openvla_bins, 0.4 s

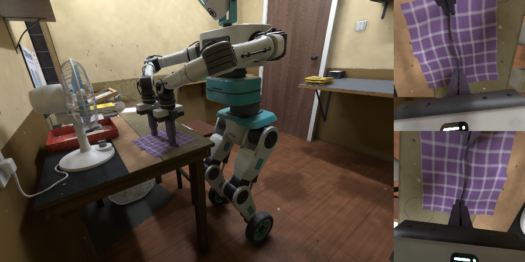R -221 11 977, 6 92 38, -77 29 -57, 2. L -112 53 860, 6 92 38, 75 -29 59, 2. Base. Camera 1134, -6 -92 -38

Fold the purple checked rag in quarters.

134 103 124 128 133 130 6 130 105 122 129 135 128 6 128 128 128
